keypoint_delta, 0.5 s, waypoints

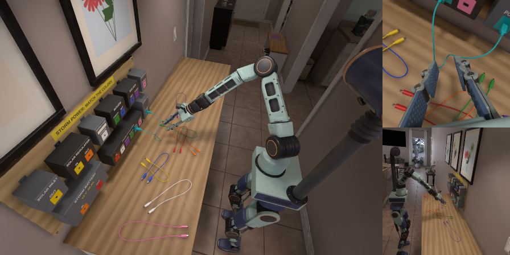R -89 835 826, -70 71 -2, -38 -36 85, 34. Base. Camera 992, 5 71 70, 100 -7 0

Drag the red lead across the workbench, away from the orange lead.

R531505556596546501548551461 B500500500
